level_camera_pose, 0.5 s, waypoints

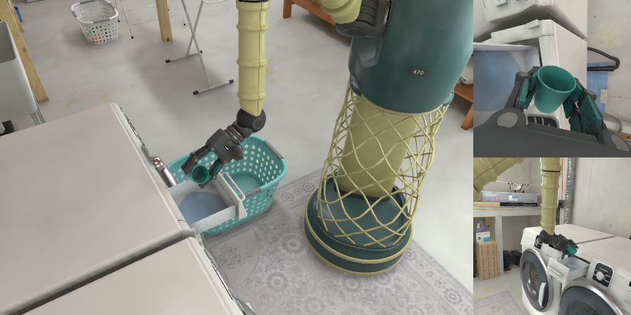R -134 790 768, -72 48 -51, -61 -79 11, 52. Camera 825, -1 69 73, 100 2 0
R467698442428548449439421511052

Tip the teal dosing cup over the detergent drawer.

R468694443427547450432465565042
